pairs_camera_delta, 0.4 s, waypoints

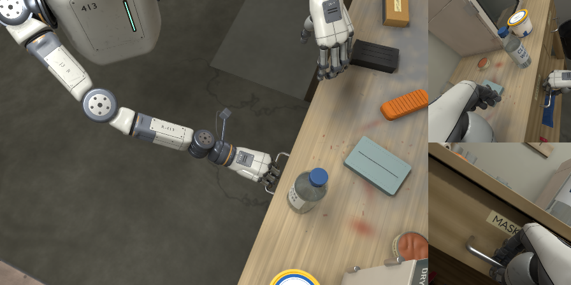R 162 79 999, 58 40 71, 74 10 -66, 0, tips 15 38 124, 22 54 126, 4 52 125, -13 52 123, -28 57 110. L 218 -186 788, 3 39 92, -31 -87 38, 85, tips 15 4 124, 21 -96 126, 4 -97 125, -12 -98 122, -28 -98 106. Camera 985, -3 -39 -92

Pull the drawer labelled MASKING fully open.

R: position x=-48 y=-19 z=+12 rotation rx=+0.1 ry=+0.0 rz=+0.0 grip=-1 thumb thumb_x=+2 thumb_y=+19 thumb_z=-8 index index_x=-2 index_y=-16 index_z=-6 middle middle_x=+0 middle_y=-5 middle_z=-3 ring ring_x=+2 ring_y=-5 ring_z=-3 little little_x=+1 little_y=-3 little_z=-1 | L: position x=-4 y=+26 z=-23 rotation rx=+0.0 ry=+0.0 rz=-0.1 grip=-24 thumb thumb_x=+0 thumb_y=-14 thumb_z=+0 index index_x=+0 index_y=+11 index_z=+0 middle middle_x=+0 middle_y=+10 middle_z=+0 ring ring_x=+0 ring_y=+12 ring_z=+0 little little_x=+1 little_y=+10 little_z=+4
